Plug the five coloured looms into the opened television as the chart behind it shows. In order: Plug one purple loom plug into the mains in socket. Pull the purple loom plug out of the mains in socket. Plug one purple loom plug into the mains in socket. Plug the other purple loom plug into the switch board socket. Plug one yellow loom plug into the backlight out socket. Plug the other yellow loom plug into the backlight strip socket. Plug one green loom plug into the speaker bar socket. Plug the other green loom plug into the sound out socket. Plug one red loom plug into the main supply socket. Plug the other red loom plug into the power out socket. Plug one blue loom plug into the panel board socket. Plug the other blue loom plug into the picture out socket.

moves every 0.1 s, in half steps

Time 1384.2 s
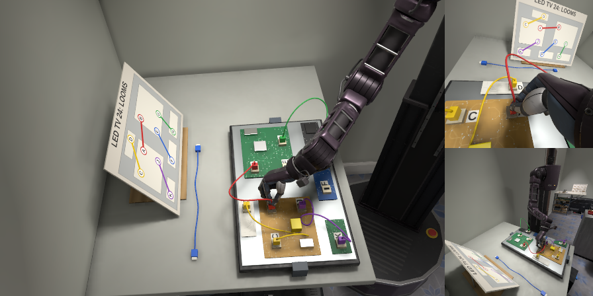C551 R518736392488591461412508546004t514532605i514542605m504556606r492536547l482535543e585690453

hold
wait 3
R504516499
hold
R506518502
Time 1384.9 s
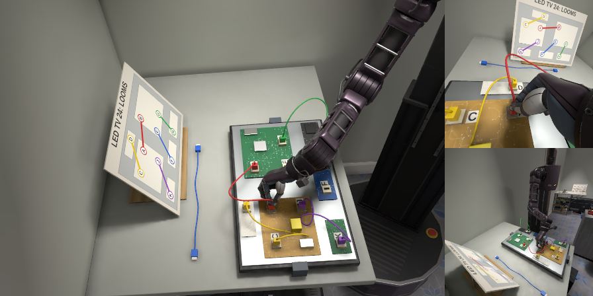C551 R518736392488591461412508546004t514532605i514542605m504556606r492536547l482535543e585690453

R506520502
hold
R508520500
hold
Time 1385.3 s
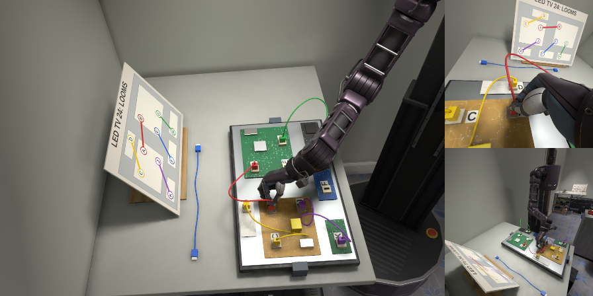C551 R518737392488591461412508546005t515532606i514541605m504556606r492536547l482535543e585690453

hold
hold
hold
hold
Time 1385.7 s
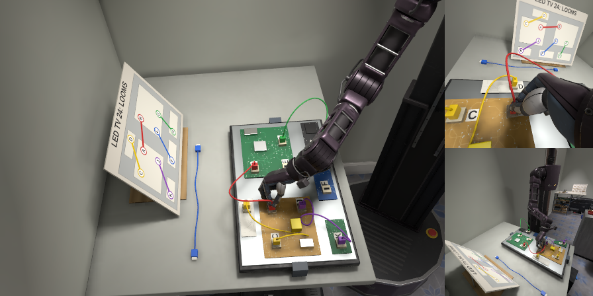C551 R519737392488591461412508546005t515532606i514541605m504556606r492536547l482535543e585690453

R503512503
R503508503
R501504502
R501500502
R501498502
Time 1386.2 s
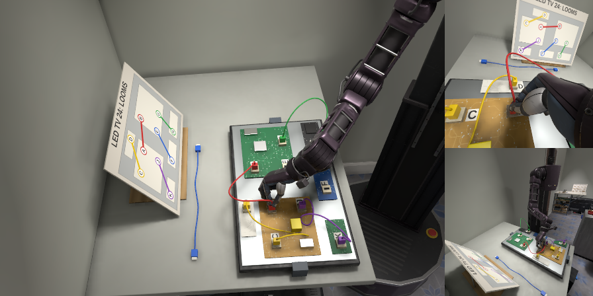C551 R519737392489592461412509546005t515531606i514541605m504556606r492536547l482535543e585690453

R501496502
hold
R501498502
hold
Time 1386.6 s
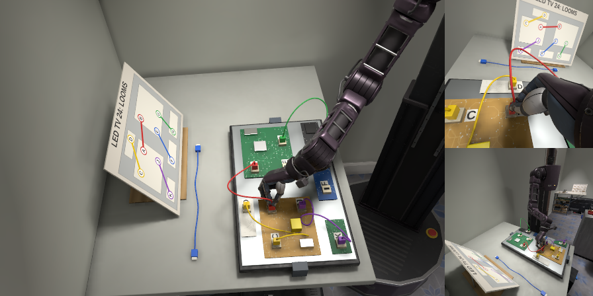C551 R518737393489592462412509546005t515532606i514541605m504556606r492536547l482535543e585690453

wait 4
R502498501
hold
hold
R502496501
hold
R502496501
hold
hold
R502494501
hold
R502496501
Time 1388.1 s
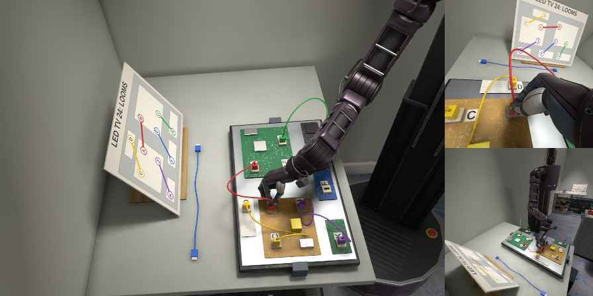C551 R518736393489592462412509546005t514532606i514541605m504556606r492536547l482535543e585690453

hold
hold
hold
Rt498492499i499506500m501481476r500498508l501498507
Rt497491498i498517499m501480460
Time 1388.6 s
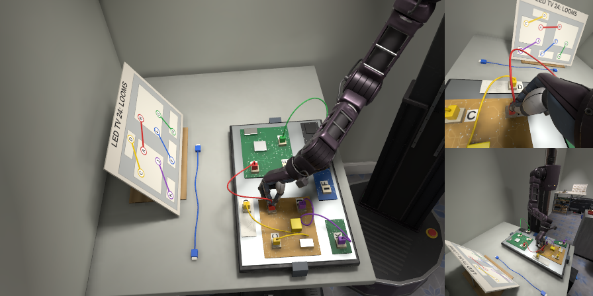C551 R518736393489592462412509546003t514531606i514542605m504551602r492535548l482534544e585690453

Rt497490497i498519498m502484464
Rt499494498i499514499m501497481r500499502
Rt500499500i499502501m500501494r500500501l500500501
Rt501502501i500497502m500500496
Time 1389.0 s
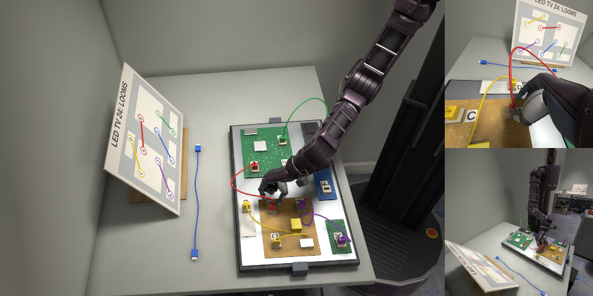C551 R518736393489592462412509546013t512522603i513559604m505536566r492534555l482533550e585690454

Ri500495501m500500497
hold
hold
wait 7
R502496501t500499500i500501500
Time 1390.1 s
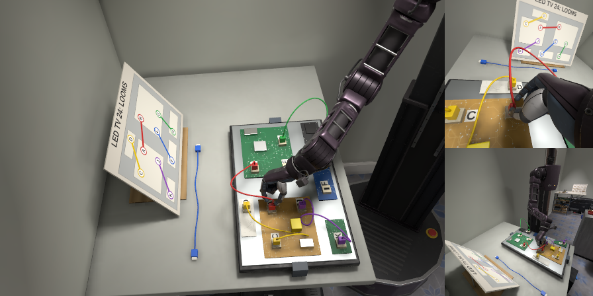C551 R518736393489592462412509546008t513525604i513554605m505536563r492534555l482533550e585690454

R503494503
R504488507
R507480511
R508466515e514506510
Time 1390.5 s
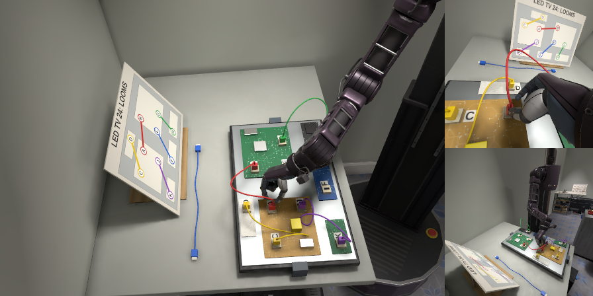C551 R519734394489592462412509546009t513524604i513555605m505536563r492534555l482533550e585690455

R511456520e523508507
R511440520e517506507
R506426516e528508483
R496420520503498503500e552508445
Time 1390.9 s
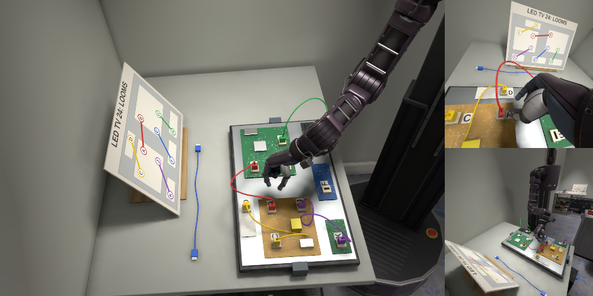C551 R520722398489592462412509546010t513524604i513555605m505536563r492534555l482533550e590692455

R486422525507494504500e560502418
R475432534514488508500e533494433
R463444541519484512500e501492463
R447458551525480514500e479492487
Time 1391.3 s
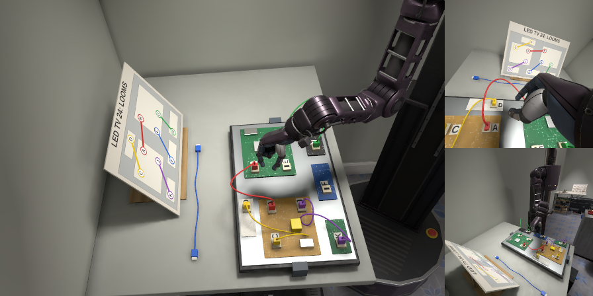C551 R515708405487594468408501540010t513524604i513555605m505536563r492534555l482533550e597691443

R438468559529476515500e462494514
R438476561533474514500
R439480557536474513500
R442484554539478510500
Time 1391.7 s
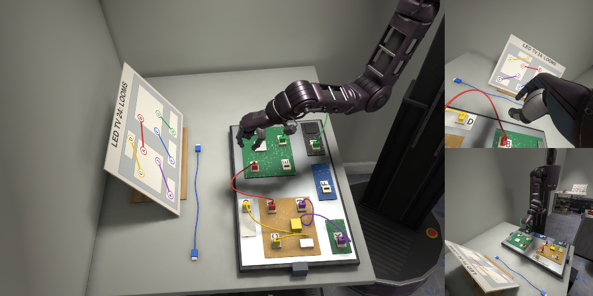C551 R502703418482598487403485521010t513524604i513555605m505536563r492534555l482533550e587690449

R443486552539480508500e450486529
R443486550543484504500e458484502
R444486548544488501500e458480485
R444488546543494496500e450474491
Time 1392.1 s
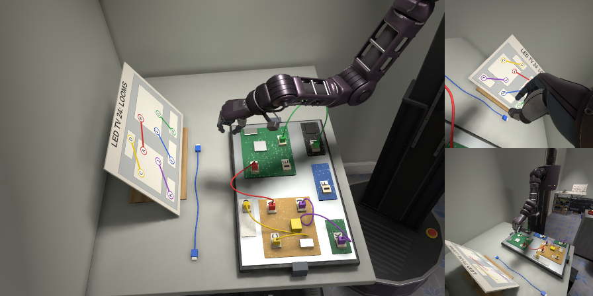C551 R489700429479597514402478504010t513524604i513555605m505536563r492534555l482533550e578687451

R441490549544498492500e445468490
R440490553545502491500e442462485
R439490550543504488500e437456487
R439492550544504486500
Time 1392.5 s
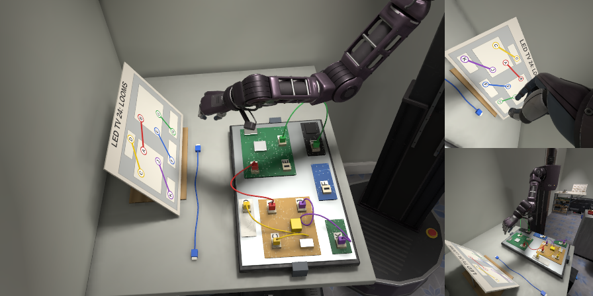C551 R477698440486589543401485498010t513524604i513555605m505536563r492534555l482533550e566679449

R441494551543504484500
R448502549536504484500
R456512541529504486500
R468518530522502490500
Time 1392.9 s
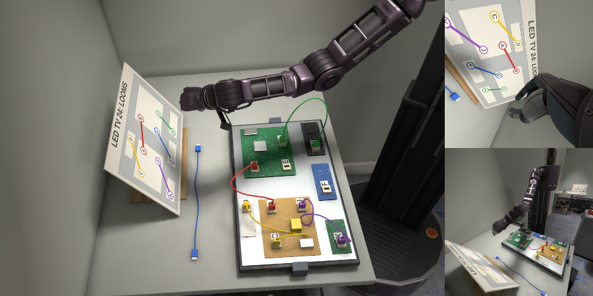C551 R465698451497575566400497499010t513524604i513555605m505536563r492534555l482533550e553667448

R479518523516500494500
R490516512509500498500
R498512506502500499500
R502508501
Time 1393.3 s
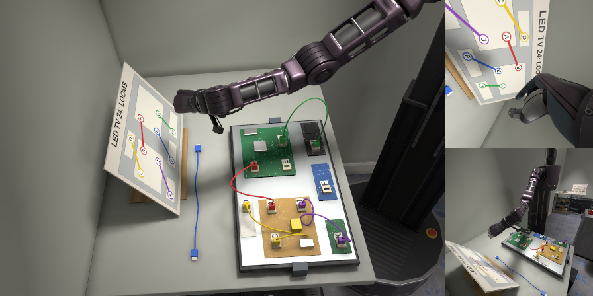C551 R462702454500570572400500499010t513524604i513555605m505536563r492534555l482533550e548661447

hold
hold
R504498499
hold
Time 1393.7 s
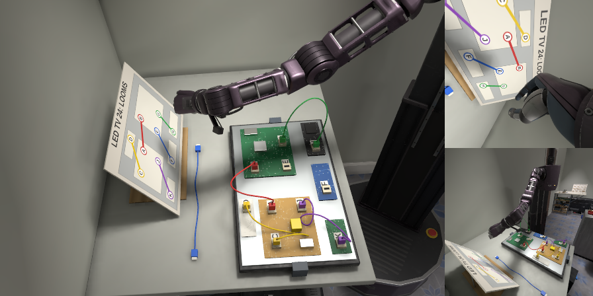C551 R462702454500570571400501499010t513524604i513555605m505536563r492534555l482533550e548661446

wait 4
R504496499
hold
hold
hold
R504502501
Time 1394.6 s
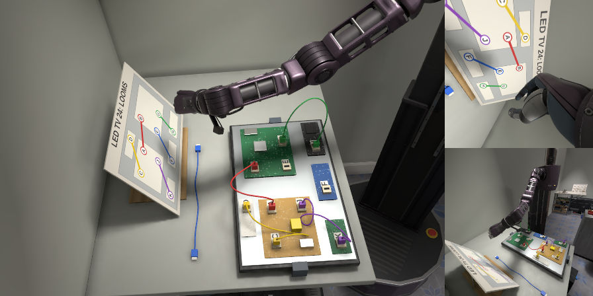C551 R462702454500570571400501499010t513524604i513555605m505536563r492534555l482533550e549661447

R504508501e498508499
R504520501e498520499
R502532499e498532501
R502540501e498538501
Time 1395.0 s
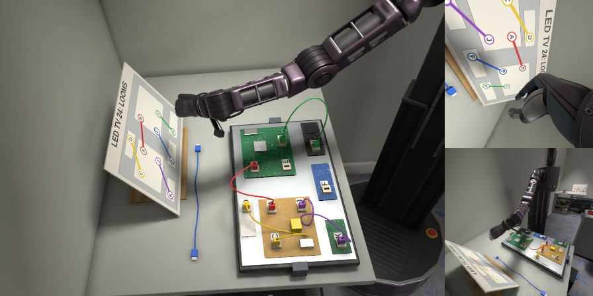C551 R462707454500570571400501499010t513524604i513555605m505536563r492534555l482533550e549665447

R502550501e496540499
R504552501e497540497
R504542499e498540499
R504538499e498538499
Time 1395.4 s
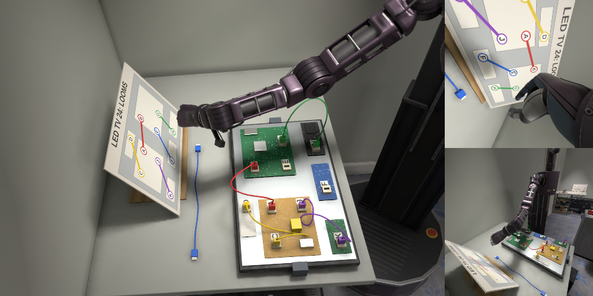C551 R462718454500570571400501499010t513524604i513555605m505536563r492534555l482533550e548676446

R502536501e498538499
R502538501e498540499
R502542501e498542501
R504544501e498544501
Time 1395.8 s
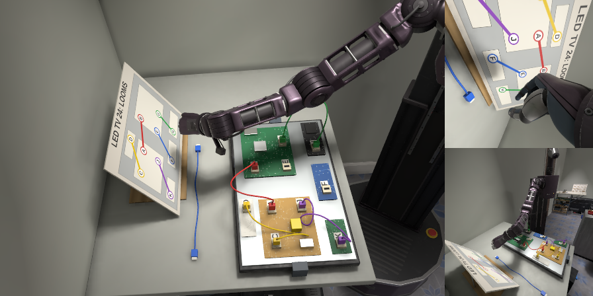C551 R462726454500570571400501499010t513524604i513555605m505536563r492534555l482533550e548683446

R504542501e498542499
R504538499e500540500
R504538499e498538499
R502536501e498538501
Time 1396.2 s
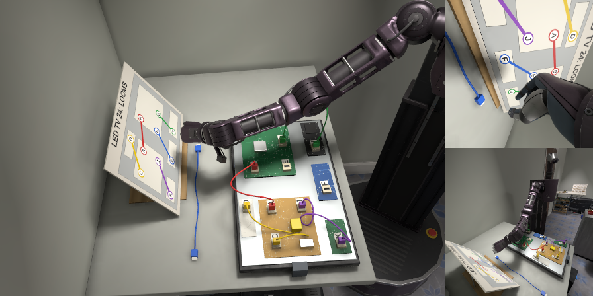C551 R462734454500570571400501499010t513524604i513555605m505536563r492534555l482533550e548691446

R502540501e498540499
R502540501e498542499
R504544499e500544500
R504540499e499542502
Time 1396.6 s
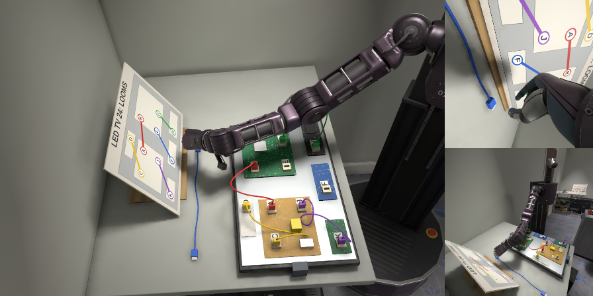C551 R462743454500570571400501499010t513524604i513555605m505536563r492534555l482533550e548700446

R504538501e498540501
R502532501e499540502
R502522501e499538502
R502510501e499522502
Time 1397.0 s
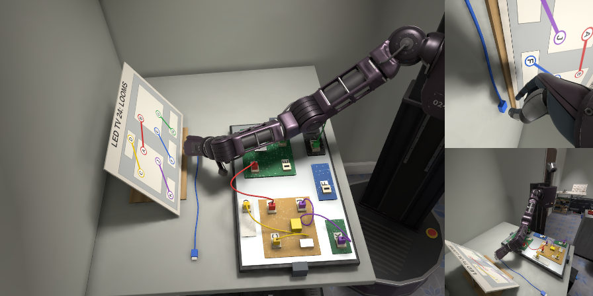C551 R462750454500570571400501499010t513524604i513555605m505536563r492534555l482533550e548709447

hold
hold
hold
hold
hold
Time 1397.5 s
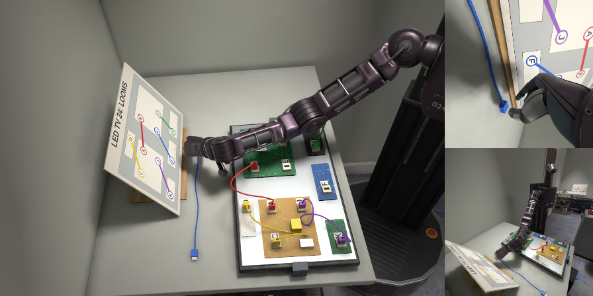C551 R462751454500570571400501499010t513524604i513555605m505536563r492534555l482533550e548710447

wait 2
R503502497
R504508493502500501500
R504518493
R505524497
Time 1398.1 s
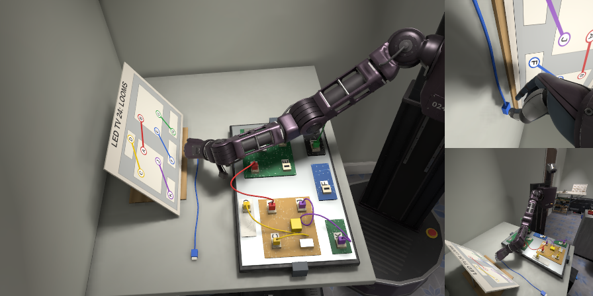C551 R462753453499569572400500499010t513524604i513555605m505536563r492534555l482533550e548709445

R503524503
R503520505
R503512505
R503506505
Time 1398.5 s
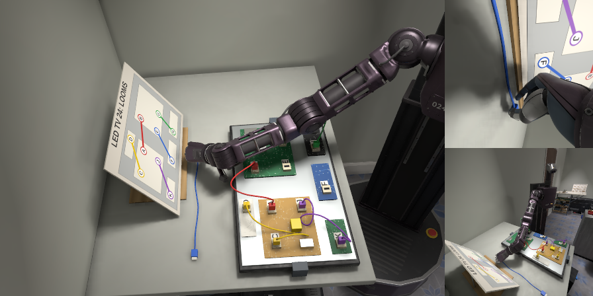C551 R462757454499569572400500499010t513524604i513555605m505536563r492534555l482533550e547707445

hold
hold
hold
R504498501501500502500
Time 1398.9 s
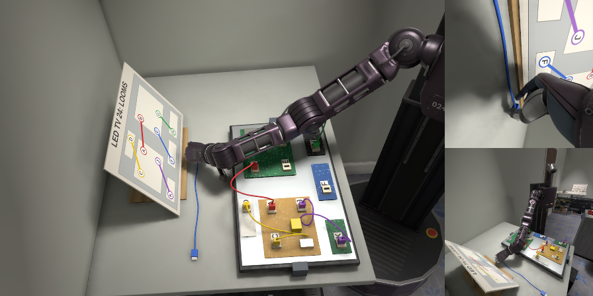C551 R462758454499569572400500499010t513524604i513555605m505536563r492534555l482533550e547707445

hold
hold
hold
Rt500504500i500496500
hold
